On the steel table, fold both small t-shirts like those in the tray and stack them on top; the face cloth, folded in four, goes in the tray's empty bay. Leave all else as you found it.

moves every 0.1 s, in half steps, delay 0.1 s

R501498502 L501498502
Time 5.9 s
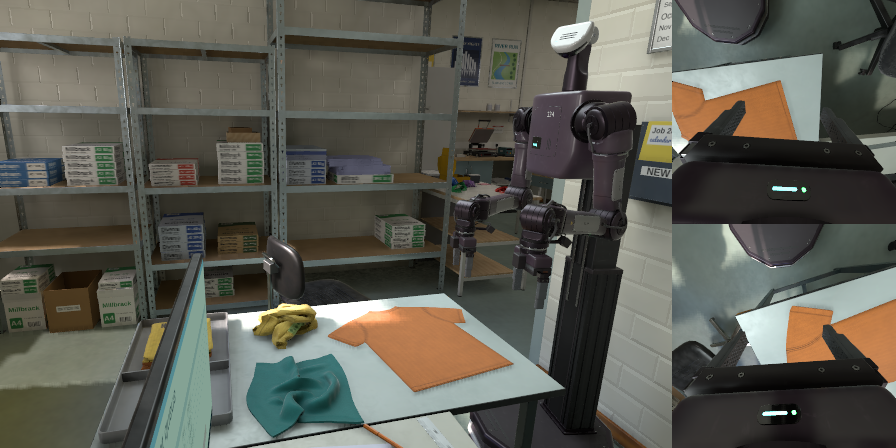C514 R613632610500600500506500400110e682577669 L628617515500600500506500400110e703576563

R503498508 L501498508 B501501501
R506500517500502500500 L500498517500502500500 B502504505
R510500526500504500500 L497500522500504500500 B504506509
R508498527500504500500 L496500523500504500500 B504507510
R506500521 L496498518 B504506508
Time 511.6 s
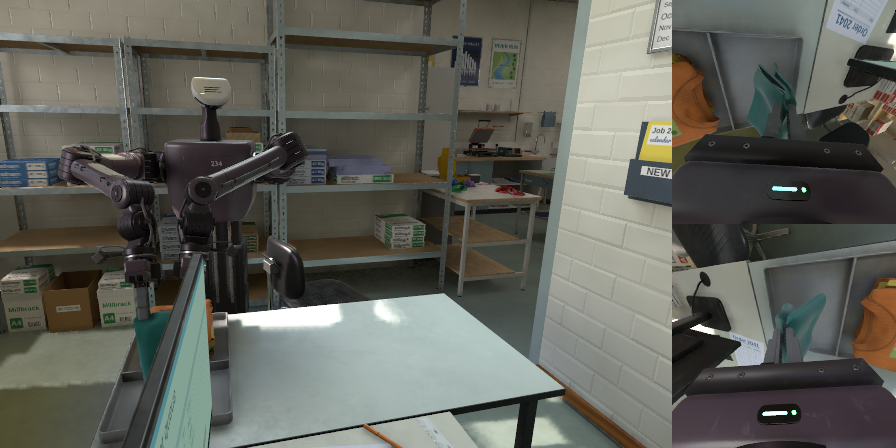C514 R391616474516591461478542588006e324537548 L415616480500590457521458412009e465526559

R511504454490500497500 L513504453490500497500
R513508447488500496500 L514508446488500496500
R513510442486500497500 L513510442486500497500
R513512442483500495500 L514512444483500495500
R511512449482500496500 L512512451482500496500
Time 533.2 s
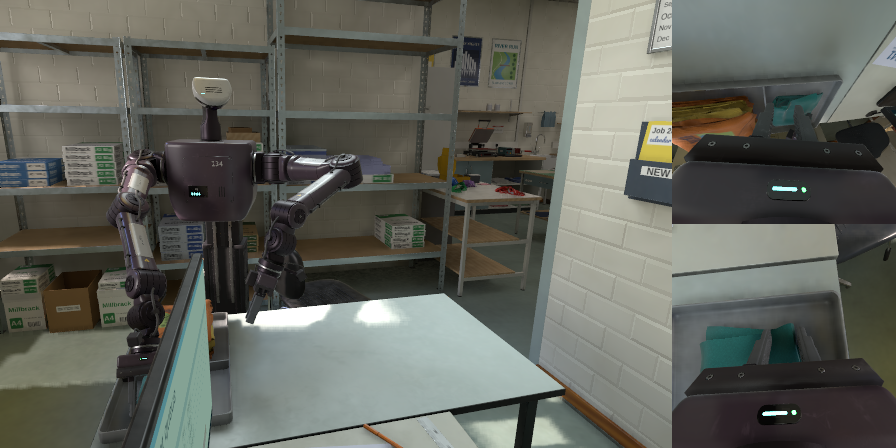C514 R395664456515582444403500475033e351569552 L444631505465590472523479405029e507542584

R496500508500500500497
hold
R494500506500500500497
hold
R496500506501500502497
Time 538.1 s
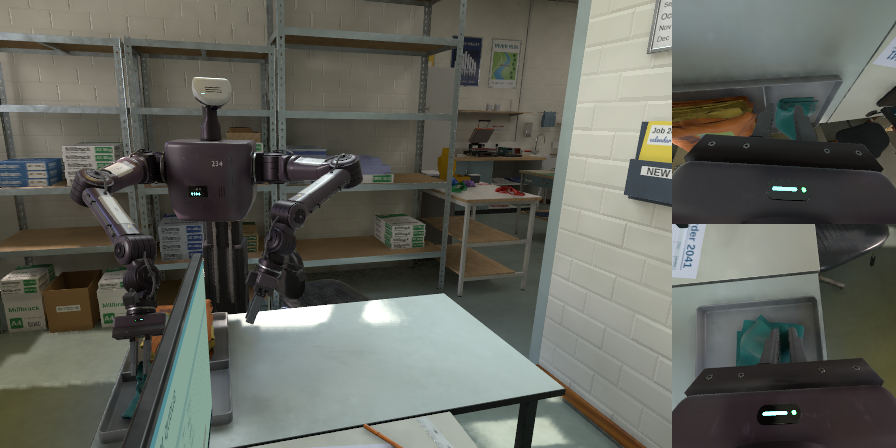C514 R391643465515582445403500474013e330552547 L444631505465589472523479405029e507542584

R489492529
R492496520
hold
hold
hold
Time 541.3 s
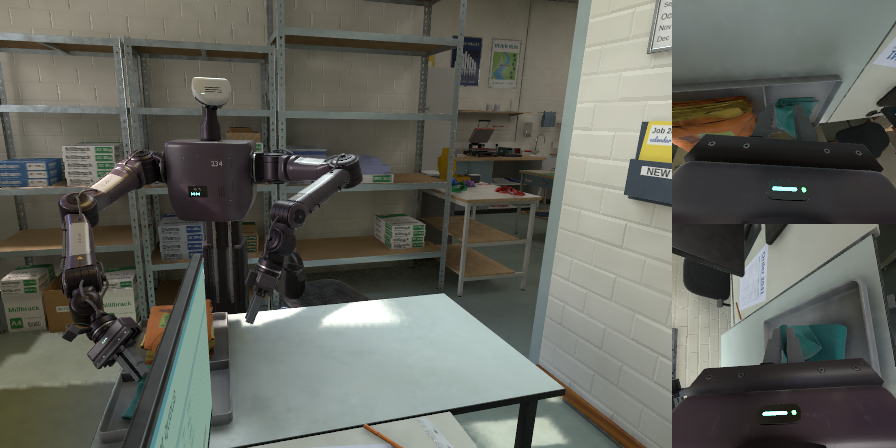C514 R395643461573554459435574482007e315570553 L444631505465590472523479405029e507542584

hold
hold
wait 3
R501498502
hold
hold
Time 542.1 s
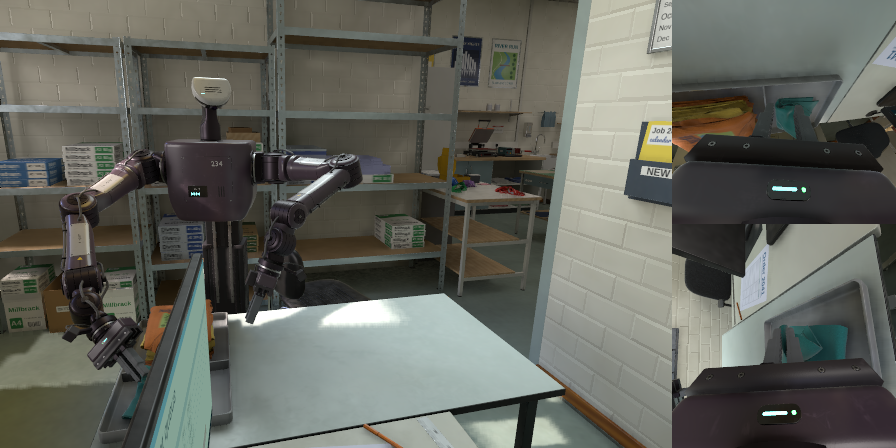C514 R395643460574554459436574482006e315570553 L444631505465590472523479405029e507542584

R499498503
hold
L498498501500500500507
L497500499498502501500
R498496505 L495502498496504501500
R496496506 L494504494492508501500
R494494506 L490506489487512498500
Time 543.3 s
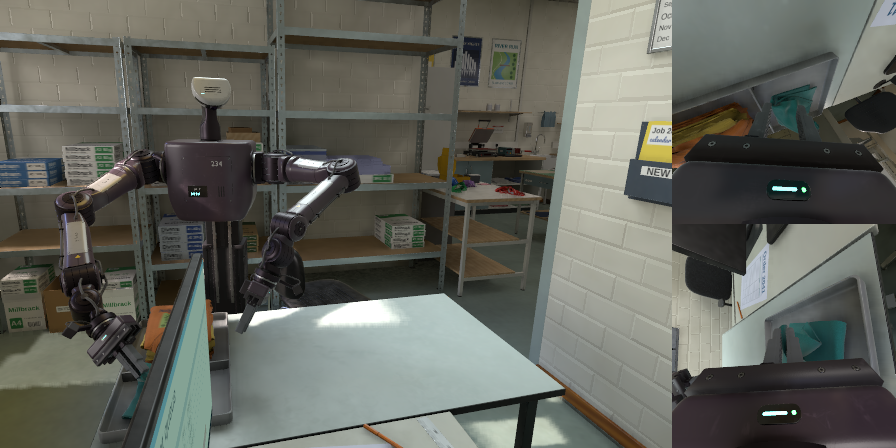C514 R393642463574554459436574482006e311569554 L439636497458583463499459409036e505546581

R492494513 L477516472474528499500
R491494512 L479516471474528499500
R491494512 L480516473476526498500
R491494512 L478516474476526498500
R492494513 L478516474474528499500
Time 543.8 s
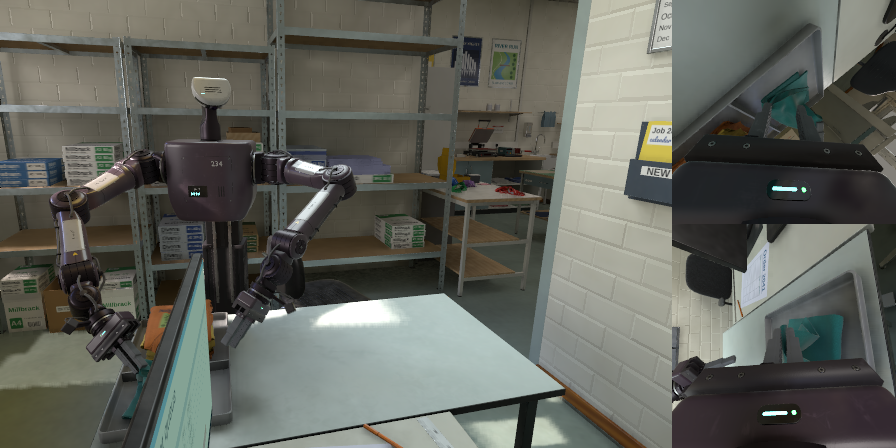C514 R391641465574554459436574482006e308569555 L433640489449575457478441422036e502550578

R492492513e494490500 L478516474474528499500
R491492512 L478516474476528498500
R491494512 L478516474476526498500
R492496513 L478514474476526498500
R493494511 L479514478477526500500
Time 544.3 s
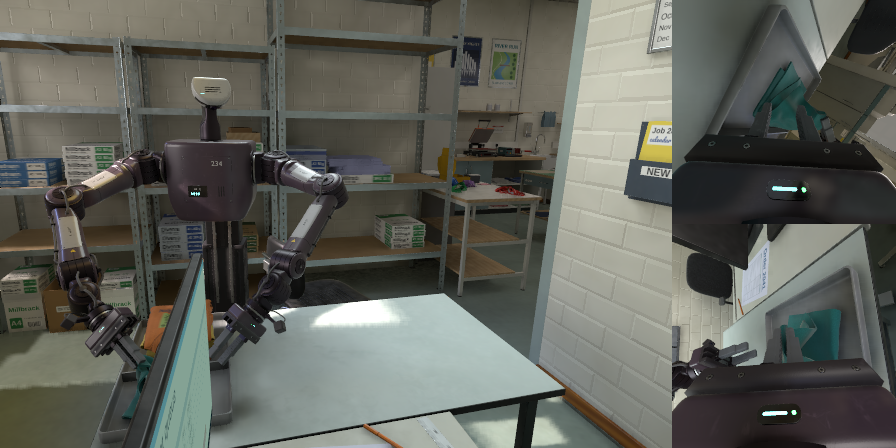C514 R389640469574554459436574482006e303566557 L426646481437564456458424450036e494557571

R493494511 L482512481478522499500
R495496510 L486510484483518500500
R496496508 L488508490487514498500
R498496505 L492504495491510499500
L497502497494506500500
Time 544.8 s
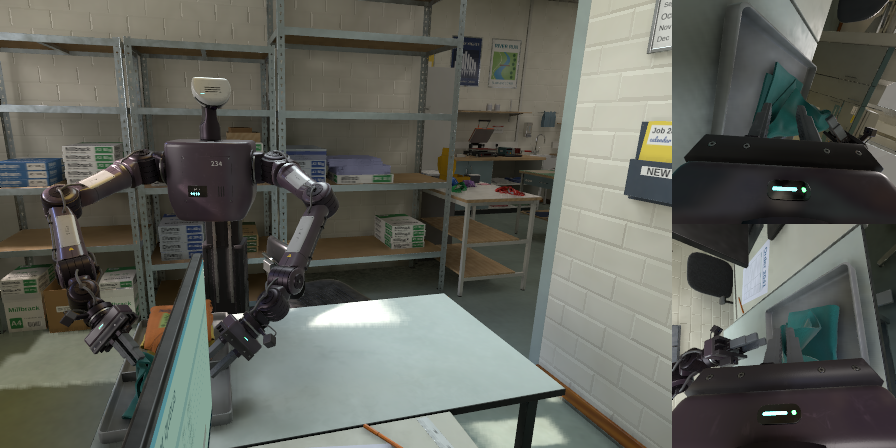C514 R388639470574554459436574482006e301566558 L422649476430558458451419469036e487563568

R499498504 L497498499
hold
R499498503
hold
L501498502500500500507
L499498503499500498500
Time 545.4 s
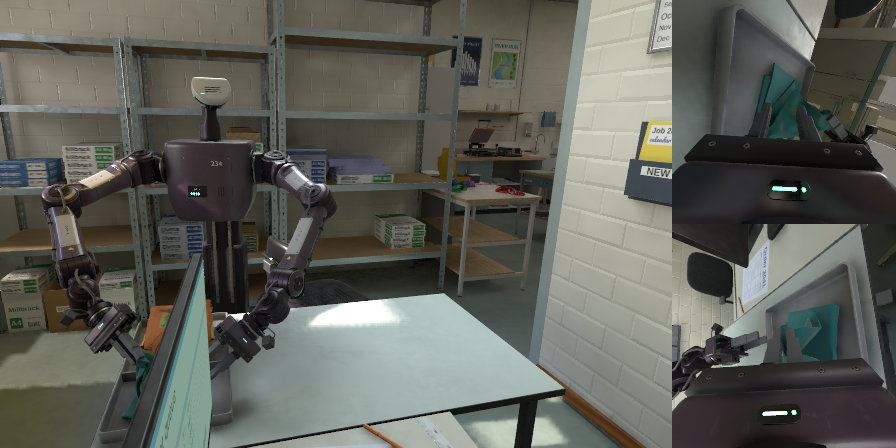C514 R388639470574554459436574482006e301566558 L422649476429557458451418471036e487563568

R499498503 L497500503497502497500
L496498501494506496500
R497500503 L495498498491508493500
R497502503 L492496496488512490500
R495502504 L490498497484516486500
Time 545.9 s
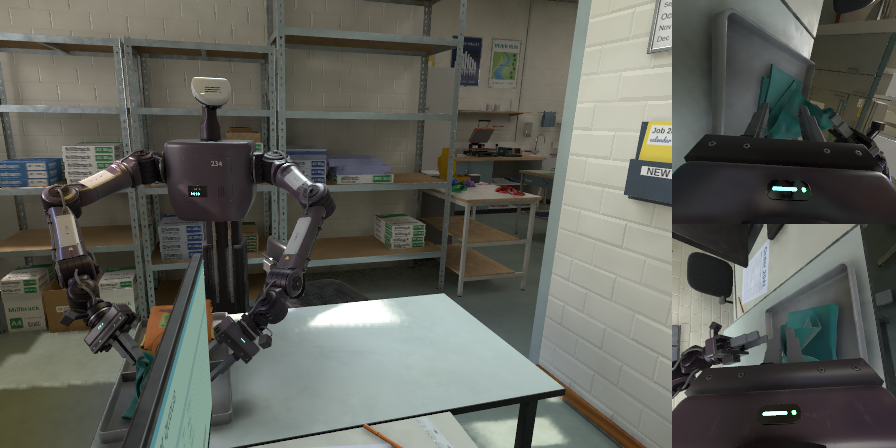C514 R388639470574554459436574482006e300566558 L421649475430559459444419480043e485563567

R495502504 L488498496482518485500
R495502504 L487500494479520484500
R495502504 L485500495479522482500
R493502505 L485500495478522480500
R493502505 L483498495476522481500e480504490
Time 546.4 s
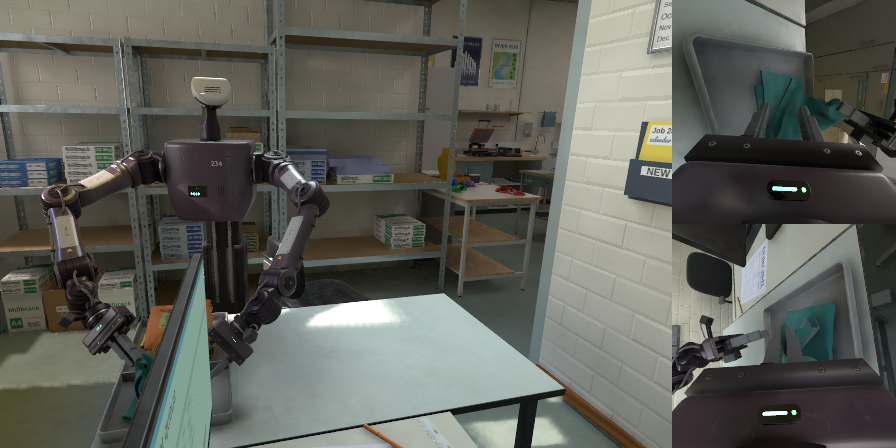C514 R386640471574554459436574482006e300566558 L417650473432562461431428508043e480560563

R495502504 L485500495477520483500e480508492
R495502504 L485500495479520482500e474506488
R495502504 L485500495479522482500e476506492
R493504505 L483500495479522482500e475508490
R493504505 L482502496481520483500e473510491
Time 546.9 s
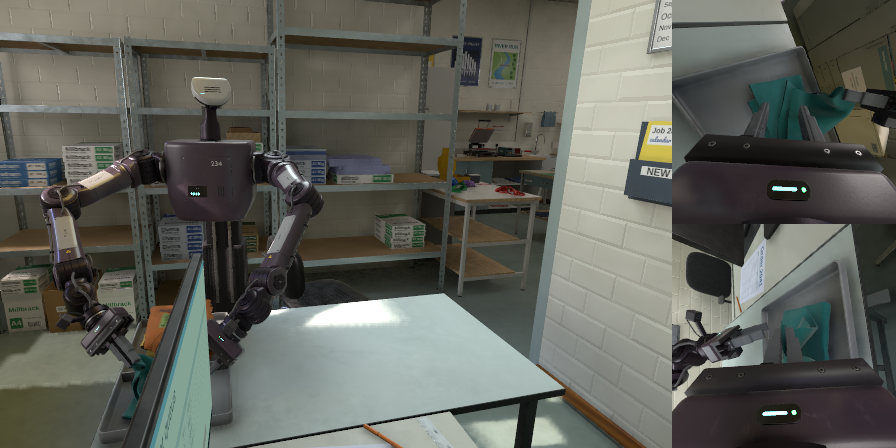C514 R385642471574554459436574482006e299567559 L413650471434564461425443534043e477561562

R495502504 L483502493482520485500e472512493
R495502504 L483504495482522485500
R495502504 L483506495482522485500
R495500504 L483504493482520485500e468514493
R495502504 L482506496482520485500e468516494
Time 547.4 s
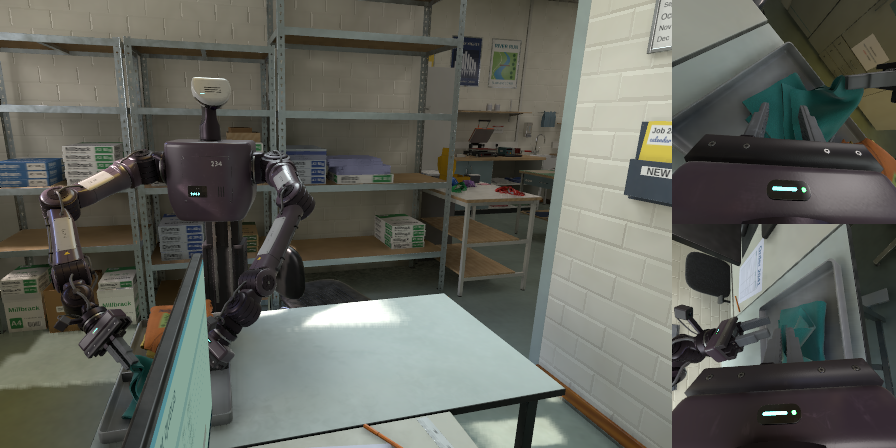C514 R383643472574554459436574482006e299567559 L408652469436567463428463558043e470562559

R497502503 L483506495482520485500e469518496
R497502503 L483506495484518486500
R497502503 L489506498487514488500
R497500503 L489504500488512491500
L491502499492510495500
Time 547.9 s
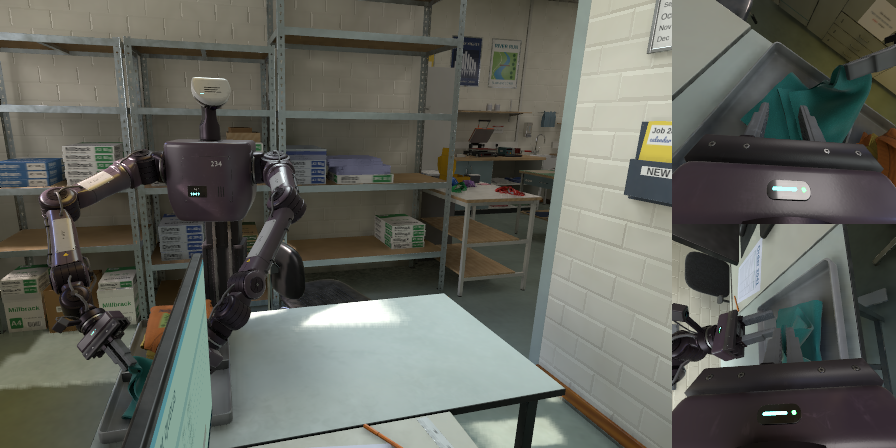C514 R382644472574554459436574482006e298568560 L404654467438569463436483575043e463564558

R499498503 L494502502494506496500
L499500503497504497500
hold
R501498504
L499496504
hold
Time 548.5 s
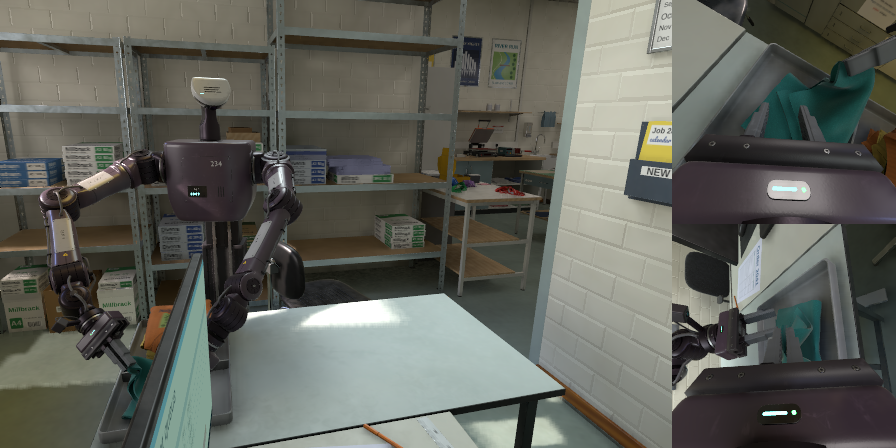C514 R382644472574554459436575482006e298568560 L403655466438570464439486578043e461565558

hold
hold
R503498501
L504496505
hold
hold
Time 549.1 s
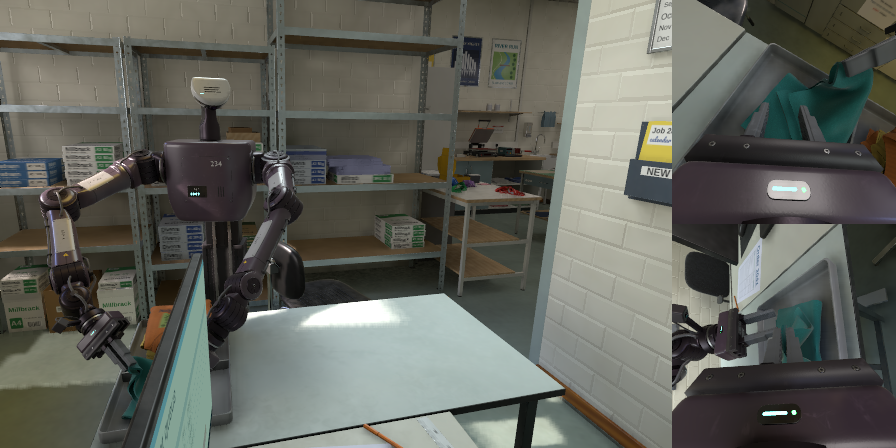C514 R382644472574554459436575482006e298568560 L403655466438570464439486578043e462564558

hold
L492500503
L487502498
L480506497
L476508494
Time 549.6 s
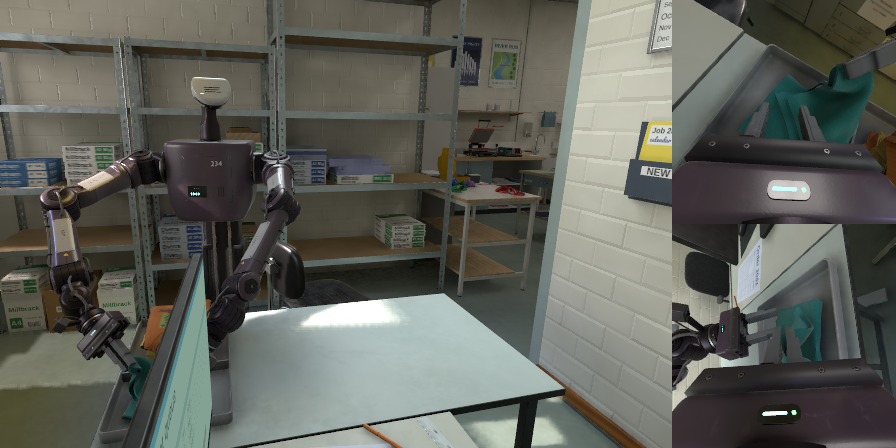C514 R382644472574554459436574482006e298568560 L401656466438570464439486578043e460566558

L477510496
L482512498
L487514500
L490512502
L493508505
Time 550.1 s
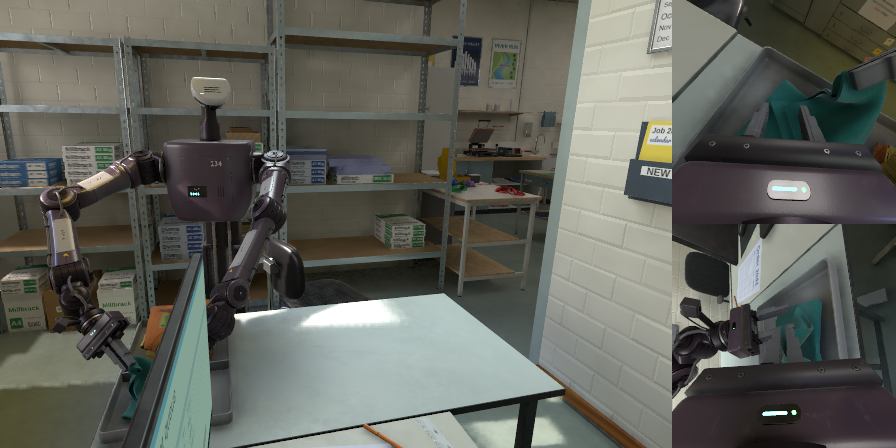C514 R382644472574554459436574482006e298568560 L395660464438570464439486578043e450573559

L498504507
L503500508
hold
hold
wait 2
L501494508498500501497
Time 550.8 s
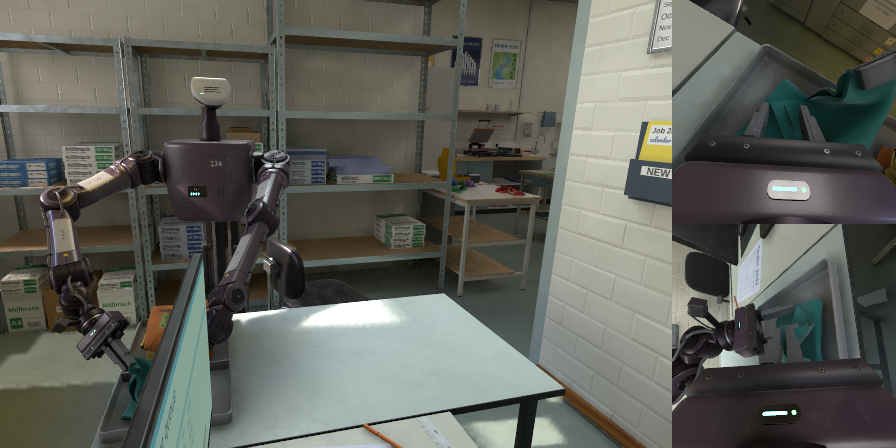C514 R382644472574554459436575482006e298568560 L395662463438570464439486578043e444577561

hold
hold
hold
hold
L503496508500500500497
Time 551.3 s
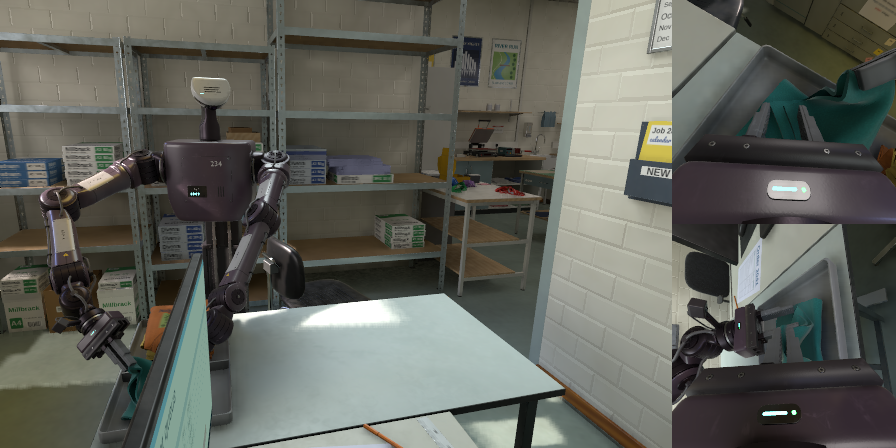C514 R382644472574554459436575482006e298568560 L394661463438569463439486578040e445576560

hold
L502494510500500500497
hold
L503494508499500498497
L501496508
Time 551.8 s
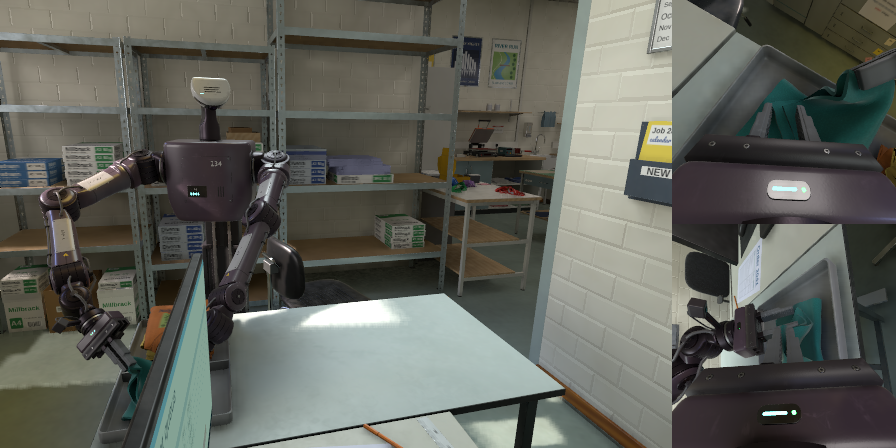C514 R382644472574554459436575482006e298568560 L395661463438569464439486578031e445576560

L501496508500500500497
hold
L503494508500498500497
hold
L503494508500500500497
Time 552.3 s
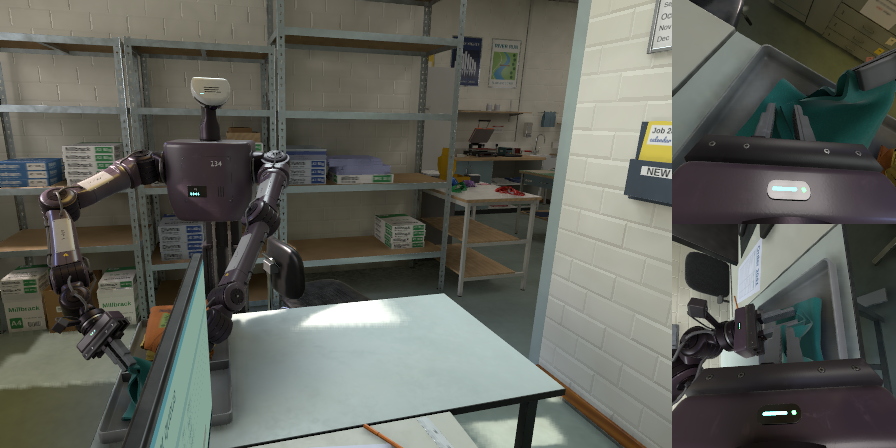C514 R382644472574554459436575482006e298568560 L395661463438570463438486577025e445576560

hold
L501496508500500500497
hold
L502496510498500501497
hold
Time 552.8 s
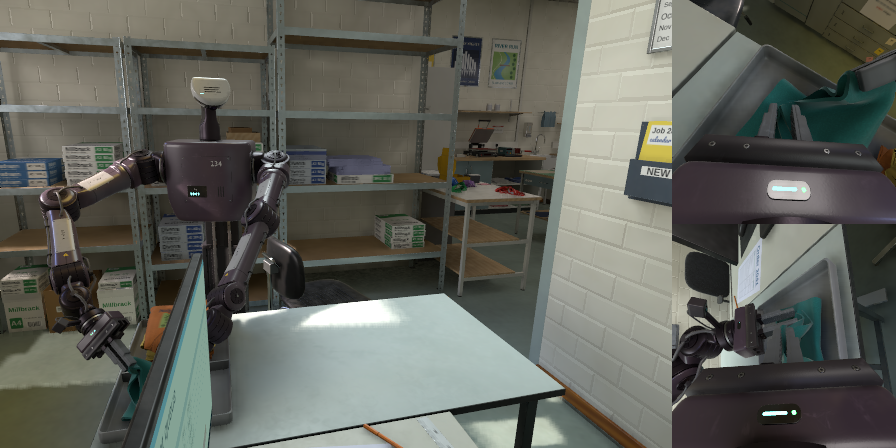C514 R382644472574554459436575482006e298568560 L394662463438570464438486578017e444576560

L503494508500500500497
hold
L503496508500500500497
hold
L501496508500500500497
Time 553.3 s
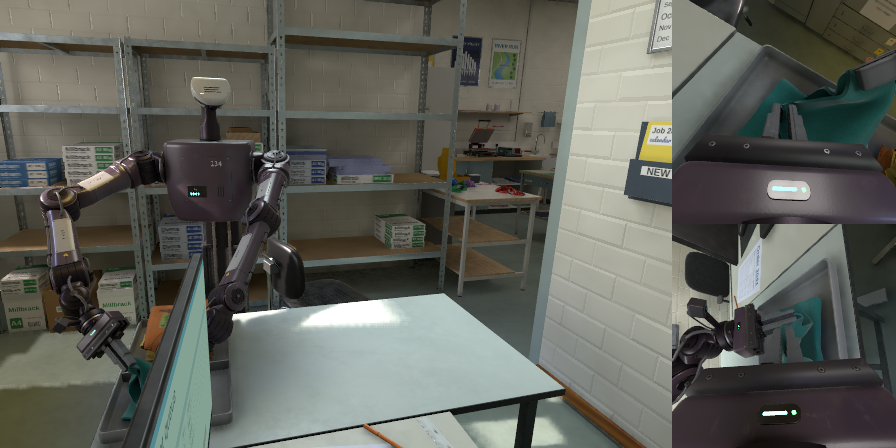C514 R382644472574554459436575482006e298568560 L395661463438570463438486578011e445576560

hold
L501496508500500500497
hold
hold
L503496509
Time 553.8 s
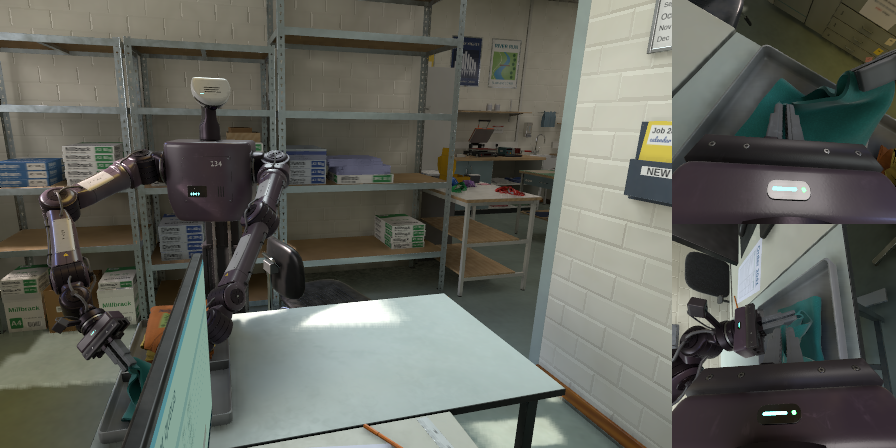C514 R382644472574554459436575482006e298568560 L394661463438570464439486578004e444577561

hold
L502494510500500500507
L498496511
L498496511
L498496513
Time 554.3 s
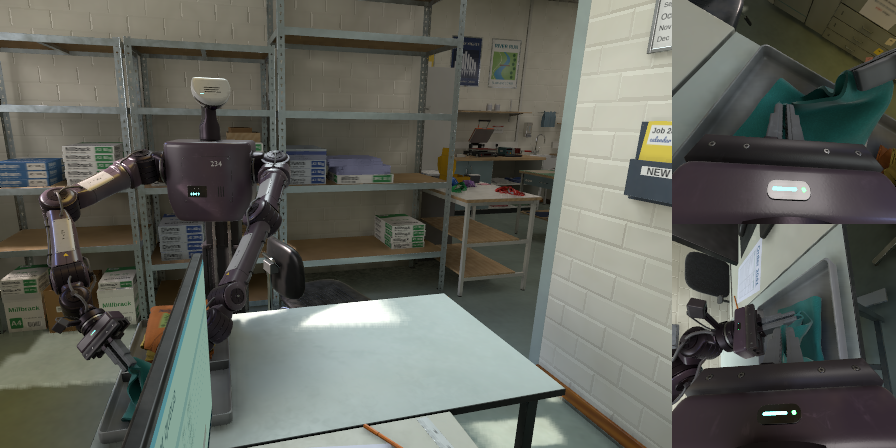C514 R382644472574554459436575482006e298568560 L394661464438570464439486578004e446575560

L500496513
L498496511500500500507
L498496511
L498496511
hold
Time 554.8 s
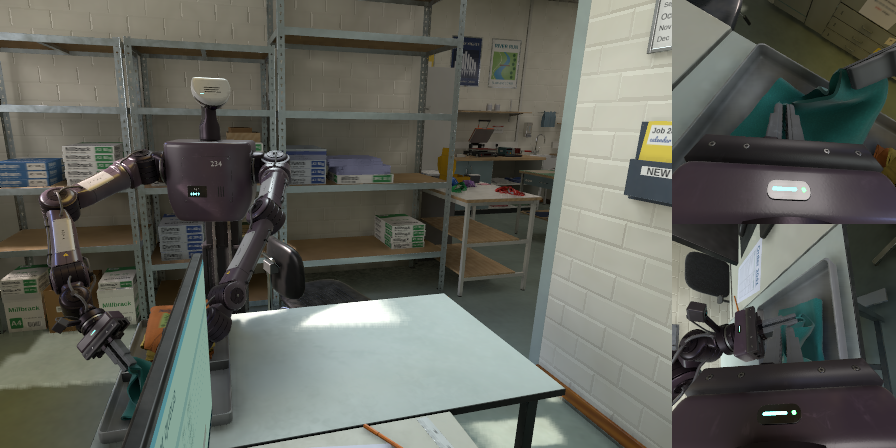C514 R382644472574554459436575482006e298568560 L393661465438570463438486578005e449574559

L499496509
hold
L501496508
hold
hold
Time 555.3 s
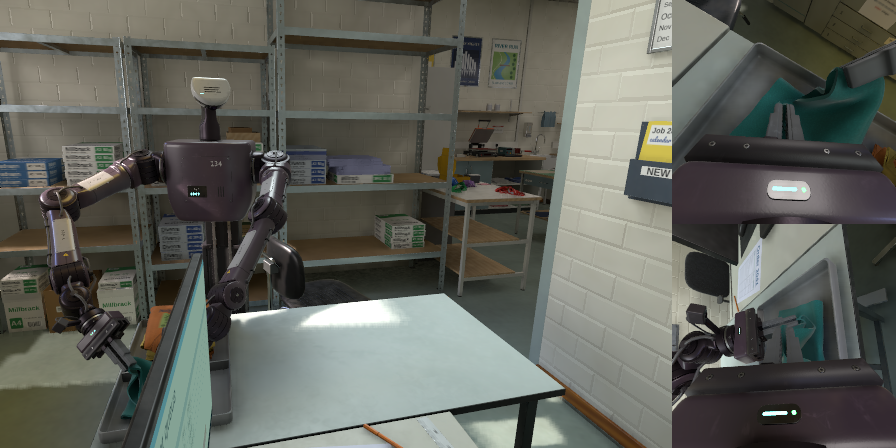C514 R382644472574554459436575482006e298568560 L393661466438570464438486578005e450572559

hold
hold
hold
L501496508
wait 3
L501496504500500500505
L503492503500498500500
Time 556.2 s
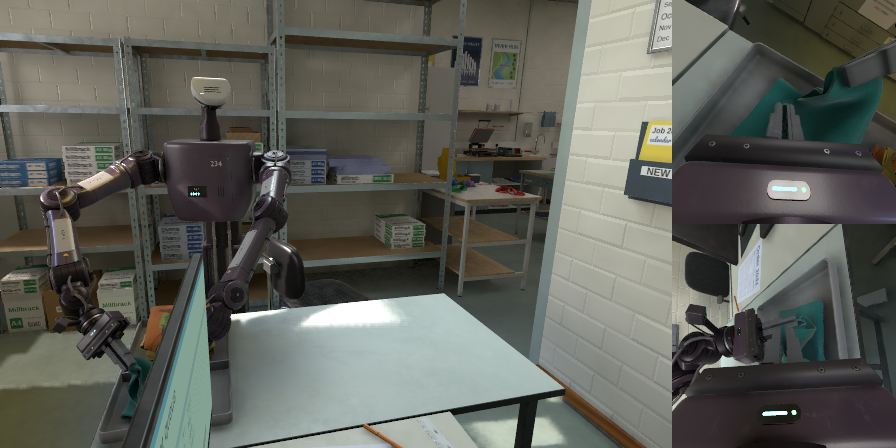C514 R382644472574554459436575482006e298568560 L393661466438570464439486578005e451572559

L505488502500496500500
R503498501 L509484501498494501500
R501500497 L511482500500492500500
R502500495 L515480499500490500500
R502500493 L518482498500486500500
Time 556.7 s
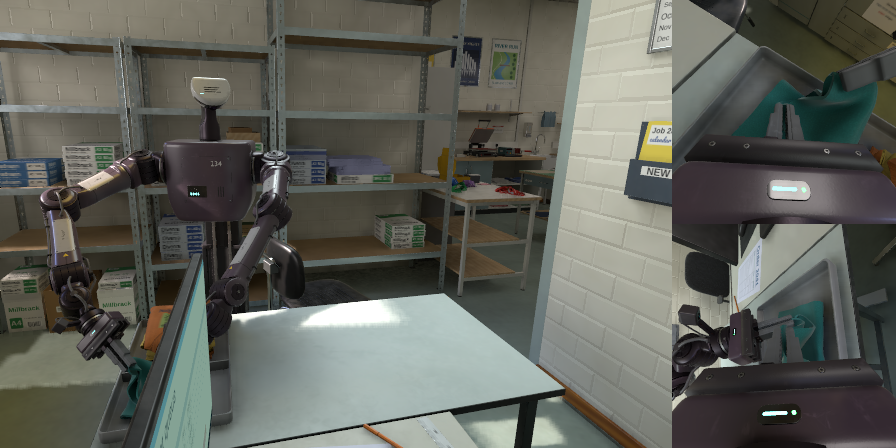C514 R382644471574554459436575482006e299568559 L394658465440570460434486574004e456568558

R504502492501500502500 L518484498500484500500
R504504488499502504500 L524488496500478500500
R507506485498502505500 L528490496500470500500
R508510480498500505500 L533490497500468500500
R510512480500500506500 L535492498500468500500
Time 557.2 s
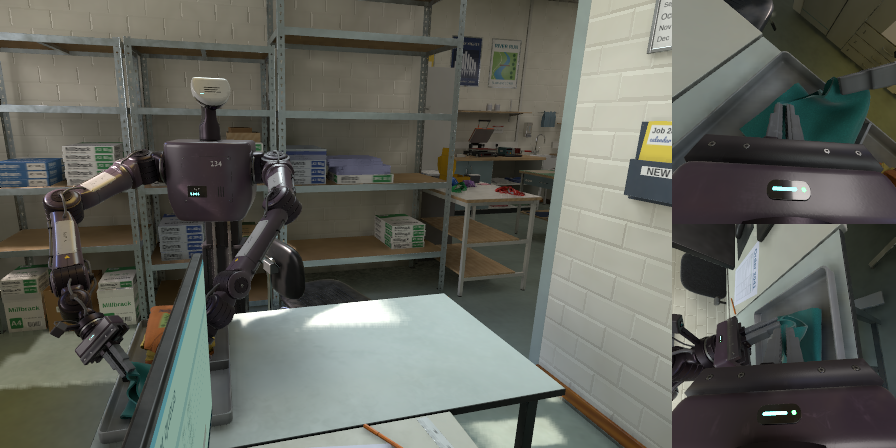C514 R383646467572555458434573482006e305569557 L401655463450570448420486558004e463563558

R510512481498500507500 L533496499498466501500
R511512483496500508500 L530498500500466500500
R509514484497500510500 L529500502500468500500
R510512486499502509500 L529502502500470500500
R509508488498502507500 L527504503500474500500
